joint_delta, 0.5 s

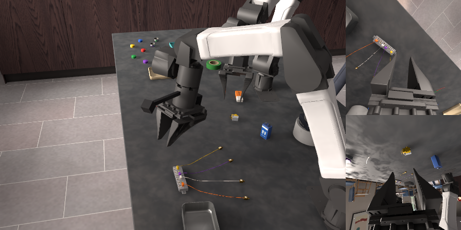R joints 44 -23 135 38 76 -24, 225 -106 79, 18 51 -84, -95 30 -2, 48. L joints 36 28 78 70 102 -106, 445 113 93, 17 14 -98, 61 -79 -1, 34. Camera 459 740 599, -5 -82 -57, -100 5 1

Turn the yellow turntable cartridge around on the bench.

R530502581414498480500 L468527456520501504500
